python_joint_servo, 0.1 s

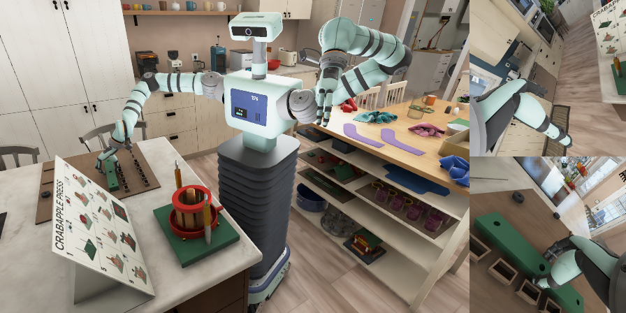R joints 69 78 -91 94 63 -52 94, 531 -418 36, 0 0 -100, 92 -39 0, 38, tips 13 14 105, 18 64 106, 4 65 105. L joints 53 134 -19 122 140 -92 79, 312 390 423, 0 0 -100, -91 -42 0, 81, tips 13 10 103, 18 -89 104, 3 -90 105. Torso joints 332. Base. Camera 924 603 644, -68 -54 -49, -63 78 1
right.servo_j([1.210, 1.354, -1.591, 1.638, 1.102, -0.910, 1.640])
right.gripper.move(0.038)
right.move_thumb(0.013, 0.014, 0.105)
right.move_index(0.018, 0.064, 0.106)
right.move_middle(0.004, 0.065, 0.105)
left.servo_j([0.924, 2.347, -0.324, 2.129, 2.441, -1.613, 1.379])
left.gripper.move(0.081)
left.move_thumb(0.013, 0.010, 0.103)
left.move_index(0.018, -0.089, 0.104)
left.move_middle(0.003, -0.090, 0.105)
torso.move(0.332)
base.move(0.000, 0.000, 0.000)

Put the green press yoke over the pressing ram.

right.servo_j([1.193, 1.340, -1.591, 1.625, 1.079, -0.897, 1.651])
right.gripper.move(0.037)
left.servo_j([0.923, 2.346, -0.323, 2.129, 2.440, -1.613, 1.380])
base.move(0.000, 0.000, 0.001)
